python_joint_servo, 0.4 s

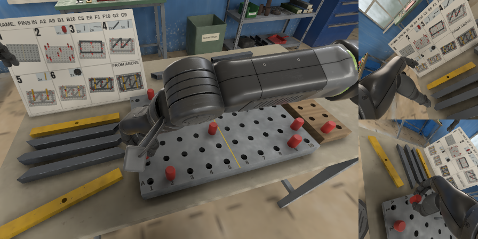R joints 111 20 -89 122 77 -62 49, 350 83 104, 0 -1 -100, 49 87 0, 16, tips 15 32 124, 24 63 125, 6 62 125, -10 42 56, -22 41 51. L joints 139 74 -100 110 82 -91 50, 458 390 231, 0 0 -100, -96 -29 0, 96, tips 15 12 123, 23 -106 124, 6 -106 125, -10 -41 66, -22 -39 60. Torso joints 207. Base. Head 0 41. Camera 141 3 440, 67 0 -74, 0 -100 0
right.servo_j([1.938, 0.350, -1.551, 2.128, 1.345, -1.076, 0.848])
right.gripper.move(0.016)
right.move_thumb(0.015, 0.032, 0.124)
right.move_index(0.024, 0.063, 0.125)
right.move_middle(0.006, 0.062, 0.125)
right.move_ring(-0.010, 0.042, 0.056)
right.move_little(-0.022, 0.041, 0.051)
left.servo_j([2.423, 1.290, -1.748, 1.925, 1.425, -1.594, 0.878])
left.gripper.move(0.096)
left.move_thumb(0.015, 0.012, 0.123)
left.move_index(0.023, -0.106, 0.124)
left.move_middle(0.006, -0.106, 0.125)
left.move_ring(-0.010, -0.041, 0.066)
left.move_little(-0.022, -0.039, 0.060)
torso.move(0.207)
base.move(0.000, 0.000, 0.000)
head.move(0.000, 0.709)

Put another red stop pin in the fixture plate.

right.servo_j([1.929, 0.346, -1.559, 2.133, 1.322, -1.069, 0.861])
right.gripper.move(0.001)
right.move_thumb(0.017, 0.050, 0.118)
right.move_index(0.022, 0.052, 0.122)
right.move_middle(0.006, 0.053, 0.122)
right.move_little(-0.021, 0.041, 0.052)
left.move_middle(0.005, -0.106, 0.125)
left.move_little(-0.021, -0.039, 0.060)
head.move(0.002, 0.709)
